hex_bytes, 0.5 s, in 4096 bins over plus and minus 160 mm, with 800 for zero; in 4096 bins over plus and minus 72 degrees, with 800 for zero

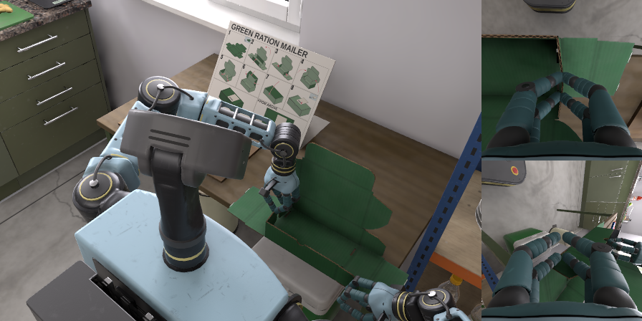R 258 928 546, -61 62 49, -48 -79 38, 1, tips 19 -9 130, 19 9 130, -19 8 131, -19 -9 130. L 114 888 797, 1 100 0, -78 0 62, 0, tips 18 5 130, 19 -4 130, -19 -7 131, -19 3 129. Base. Camera 1815, 1 68 74, 100 -1 0

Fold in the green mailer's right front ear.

7057FB7E77FA803804F71800800800800800800800800800800800800800800800800800800FFF800800800800800800800800800800800800800800800
